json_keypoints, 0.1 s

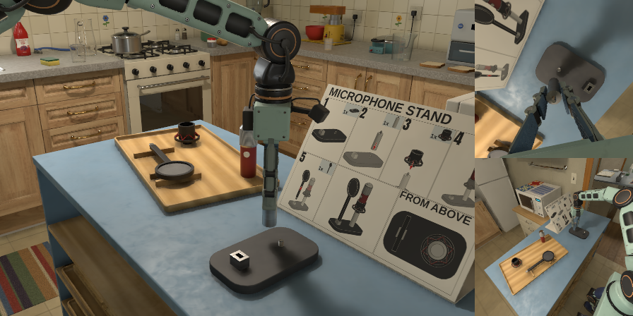R 519 -406 114, 0 1 -100, -70 -71 -1, 27. Base. Camera 8 -957 490, 57 73 -37, 79 -62 0
{"arm": {"points": [518.9, -407.1, 234.4, 535.8, -389.3, 114.6, 502.9, -422.7, 114.2]}, "base": [0.0, 0.0, 0.000]}

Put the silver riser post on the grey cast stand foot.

{"arm": {"points": [516.4, -434.4, 229.4, 523.9, -427.3, 109.4, 510.2, -442.3, 109.4]}, "base": [-0.1, -0.1, 0.000]}
